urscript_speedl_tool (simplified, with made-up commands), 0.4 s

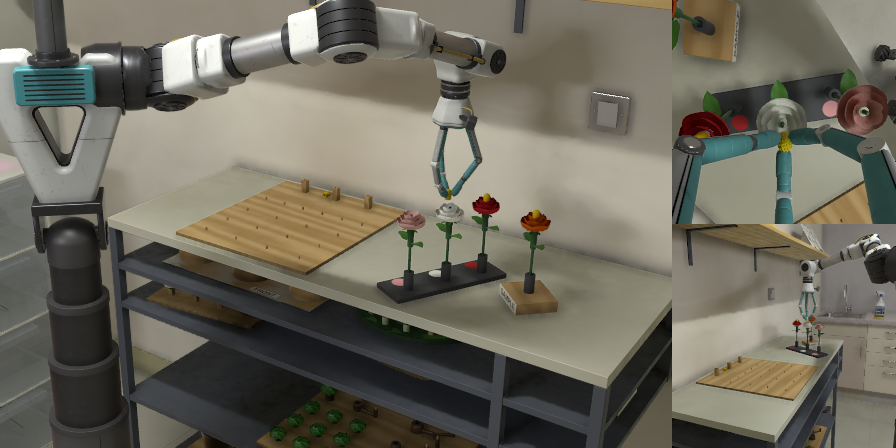R 242 710 1882, -1 100 0, -98 -1 20, 9, tips 0 -10 199, 10 6 200, -10 6 200. Base. Camera 927, 0 39 92, 100 -1 0

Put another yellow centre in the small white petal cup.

speedl(in_tool([0.008, -0.008, 0.009, 0.00, 0.00, 0.00]), a=5)
rq_move(255)
set_thumb([0.000, 0.000, 0.000])
set_index([0.000, 0.000, 0.000])
set_middle([0.000, 0.000, 0.000])
set_base([0.000, 0.000, 0.000])
